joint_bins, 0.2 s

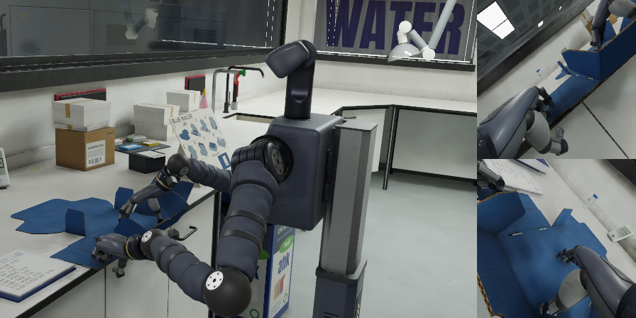R joints 46 18 -58 107 28 -82 37, 511 24 16, 2 2 -100, 87 49 2, 96, tips 15 -8 123, 21 105 124, 4 106 125, -12 107 121, -28 104 102. L joints -22 55 -7 130 1 -32 49, 458 276 -6, 49 -10 -87, -85 17 -50, 28, tips 16 -17 107, 16 -77 107, 6 -44 75, -10 -40 66, -21 -39 60. Torso joints 714. Base. Camera -349 1374 622, 37 -90 -23, -92 -39 6

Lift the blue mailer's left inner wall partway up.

128 128 128 128 128 128 128 253 128 128 128 128 128 128 128 128 128 128 128 128 128 128 128 137 128 123 124 131 127 127 75 128 128 128 128 128 128 128 128 128 128 128 128 128 128 128 128 128 128 128
